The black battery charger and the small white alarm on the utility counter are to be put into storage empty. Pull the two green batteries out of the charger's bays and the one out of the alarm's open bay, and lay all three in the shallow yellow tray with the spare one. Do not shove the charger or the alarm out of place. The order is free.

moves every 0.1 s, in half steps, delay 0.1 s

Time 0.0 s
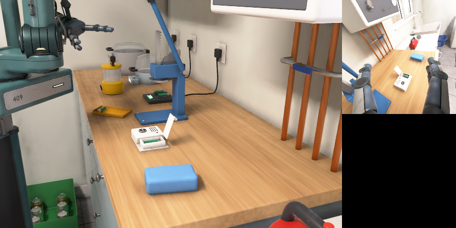C520 R444529500580519443440526425106t500437622i510562623m490562623e408474497

R499500498
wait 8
R498500497502500499500
R498500497509504499500
R497504495516510499500
R497506492525516498500
R498508489534520497500
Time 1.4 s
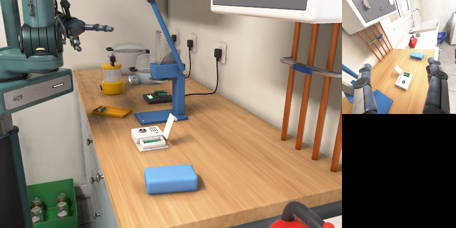C520 R444530500577523441436533430106t500437622i510562623m490562623e409473496

R497512488544528494500
R496514486551536490500
R498514487553540489500
R498514487553544489500
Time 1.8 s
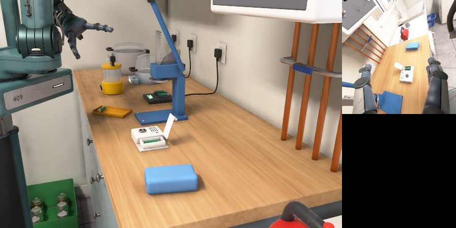C520 R443533498565540435427556461106t500437622i510562623m490562623e411472490

R498514487553546486500
R501516487551548483500
R501516487549550484500
R501514487547552483500
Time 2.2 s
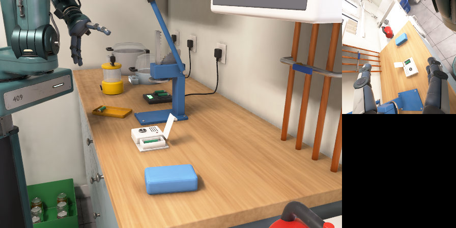C520 R443537495547559435429569512106t500437622i510562623m490562623e412472483

R504514488545554482500
R506516487545556482500
R507516488545558482500
R507514488543560481500
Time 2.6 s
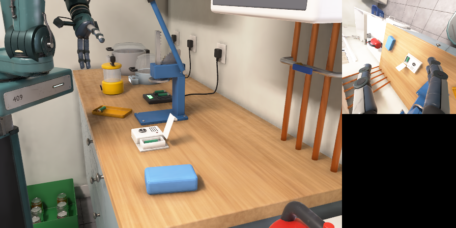C520 R444540493530576442454565561106t500437622i510562623m490562623e411471476

R509514489540562480500
R511516491540564480500
R513516491540564480500
R515514490538566482500
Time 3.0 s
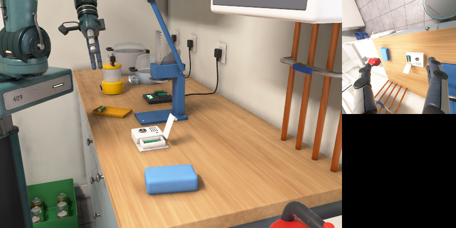C520 R447544491518588456499545589106t500437622i510562623m490562623e409471470

R516516492538568482500
R517516493537568483500
R520516494537570483500
R522516493535570484500
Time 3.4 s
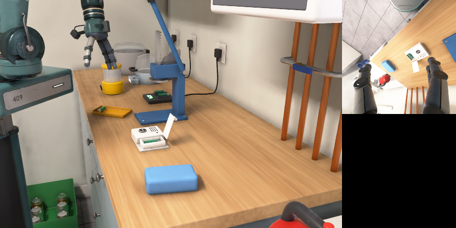C520 R451548490512596474550517585106t500437622i510562623m490562623e407471466

R523516494535570484500
R524516496535572484500
R526516495536572485500
R527516497536572485500
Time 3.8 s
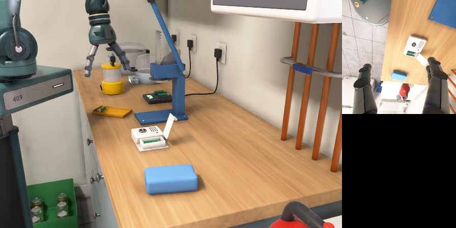C520 R457552490514599492587491548106t500436622i510562623m490562623e406471464

R528516495536574485500
R529516497535574488500
R531518499537572490500
R533518499537572487500
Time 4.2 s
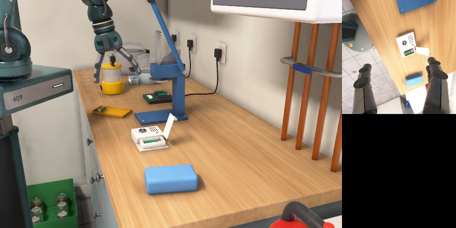C520 R464556490524597508597477491106t500436622i510562623m490562623e406471463

R533516499539572486500
R533516499540570488500
R534516501540570488500
R534518504540568488500
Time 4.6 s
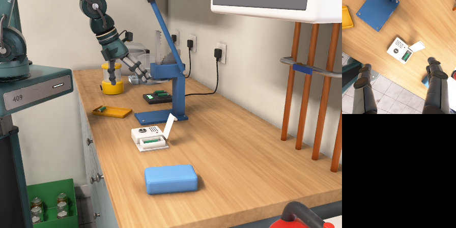C520 R471559490538591518579479442106t500436622i510562623m490562623e408472462

R529516504538558489500
R524512500532548490500
R516508499523536492500e518504509
R510504501517526493500e517500510
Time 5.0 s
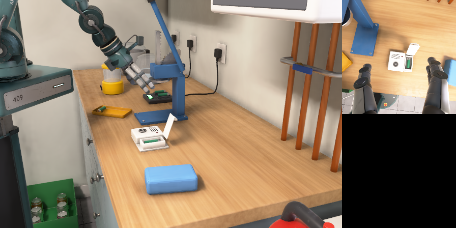C520 R478563490553582521544494410106t500436622i510562623m490562623e412474464

R507502503e509502506
R502502499502504499500
hold
hold
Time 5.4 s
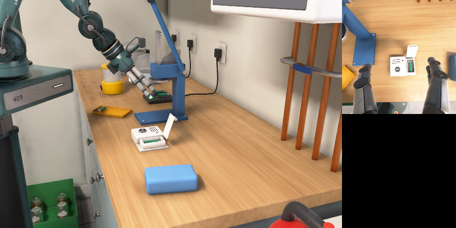C520 R481563491558579521533500406106t500436622i510562623m490562623e414474465

hold
hold
R496498501
R494498499
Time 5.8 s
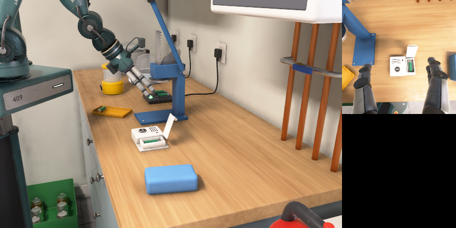C520 R480563491558579520533500406106t500436622i510562623m490562623e414474465

hold
hold
hold
R497502499
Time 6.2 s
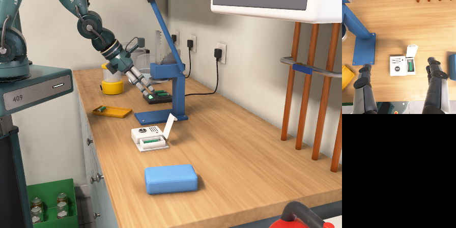C520 R480563491558579520533500406106t500436622i510562623m490562623e414473465

R497512499e499514498
R497528499e499530498
R496542498e503540501
R498546497e507542503
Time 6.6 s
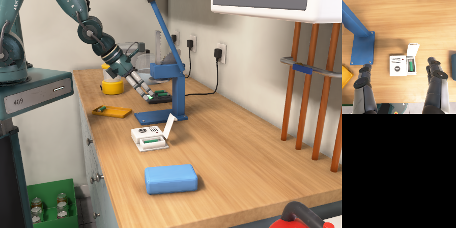C520 R480569491558579520533500406106t500436622i510562623m490562623e414479465

R499544498e504542502
R498542501e500544500
R497540499e500542500
R496538498e500540500
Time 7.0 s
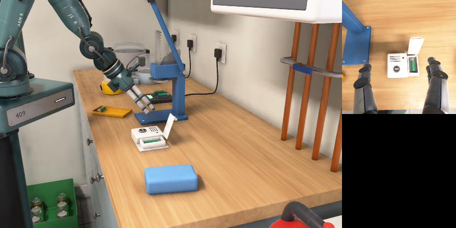C520 R480579491558579520533500406106t500436622i510562623m490562623e415488466

R497538499e497540499
R497542499e500544500
R497542499e499542498
R497534499e497536499
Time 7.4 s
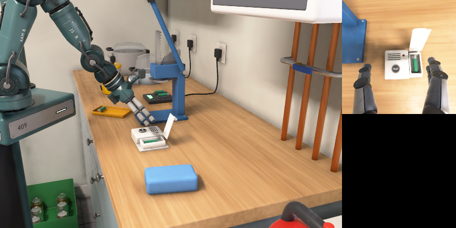C520 R480588491558579520533500406106t500436622i510562623m490562623e415497465

R496520498e491530497
R499508498e489518495
Re496504498
hold
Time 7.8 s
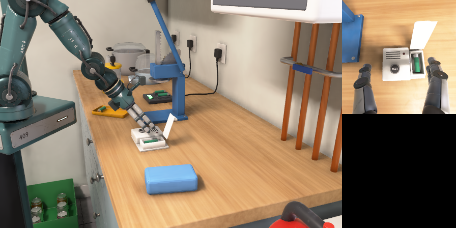C520 R480591490558579520533500406106t500436622i510562623m490562623e413501465

hold
R497500499
R494504502501500497500
R484518508503500493500
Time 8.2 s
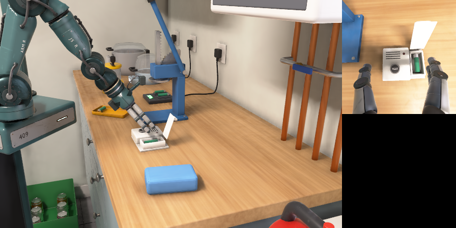C520 R480591491558579520533500406106t500436622i510562623m490562623e414501465

R477528513505500489500e509514511
R482532512503500491500e514520514
R487528506
R493520504501500497500e508514512
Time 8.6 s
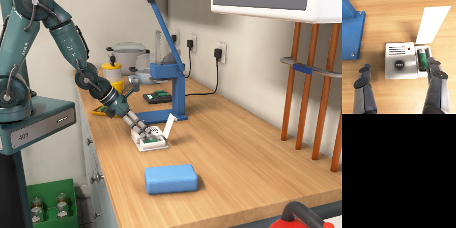C520 R477597493563575522533500406106t500436622i510562623m490562623e416504467

R498514504e504512507
R502506503e502508503
R505504504e501508502
R508504504
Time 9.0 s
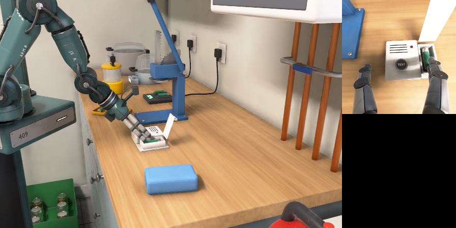C520 R477599494564574522533499406106t500436622i510562623m490565622e417506469

R506502501m500497501
R499502498m500496502
R492502496m500495502
R489502495e489504495
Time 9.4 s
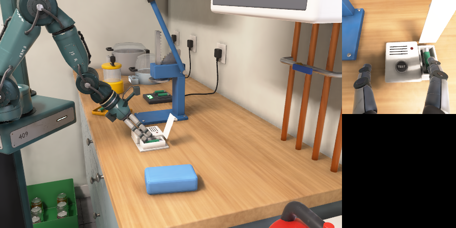C520 R477599494564574521533499406106t500436622i510562623m490565622e417507469

R487502494503496501500m500495502
R484502494503484501500m500495502
R487502494502482503500m500495502
R499502498502500503500
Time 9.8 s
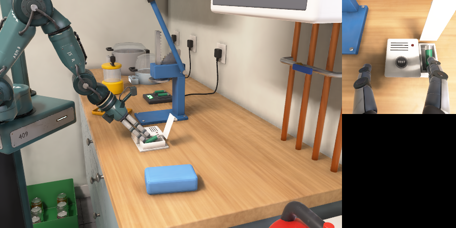C520 R475599493562574527541499409106t500436622i510562623m490564622e415507467

R509502503501522502500e497508514
R514502507501534502500m500495502
R514502507503538501500m500495502
R518504505503538501500
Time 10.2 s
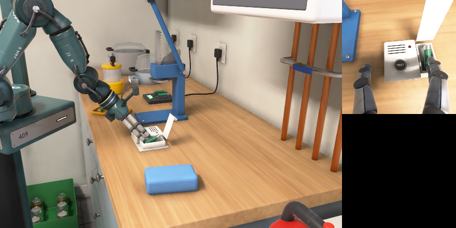C520 R478599494566574514521499402106t500436622i510562623m490563623e415508471

R514504503501530502500
R498502501501502502500
R486502497503480501500
R485502496m500494503
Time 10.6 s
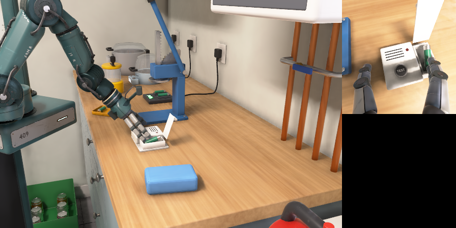C520 R479599494567574510517499401106t500436622i510562623m490563623e416508472

R492502498504494502500
hold
Rm500495502
hold
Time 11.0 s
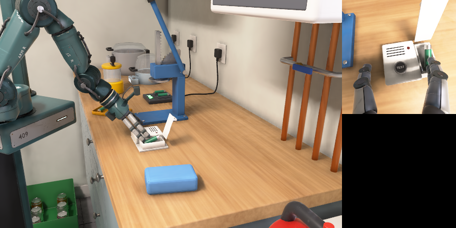C520 R478599494566574512519499402106t500436622i510562623m490563623e416508471

R494502499503490501500
R488502496503474501500
R481502493504466502500
R480502492504464502500
